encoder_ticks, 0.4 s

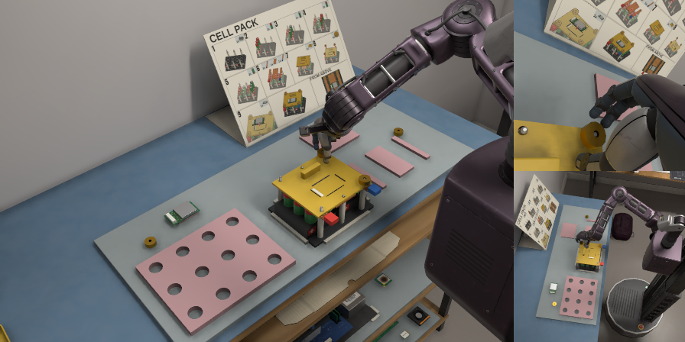R joints 109 21 -125 108 63 -73 118, 524 -65 965, -1 0 -100, 91 -41 -1, 36, tips 12 15 104, 21 64 105, 4 64 104, -8 35 50, -18 34 45. Torso joints 678. Base. Camera -198 542 1708, 66 -39 -65, -55 -84 -4
3293,2290,630,3274,2766,1221,3394,36,12,15,104,21,64,105,4,64,104,-8,35,50,-18,34,45,678,0,0,2048

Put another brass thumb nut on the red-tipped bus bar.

3322,2294,621,3278,2790,1231,3377,36,12,15,104,20,63,105,5,64,105,-8,34,55,-17,33,49,678,0,0,2048
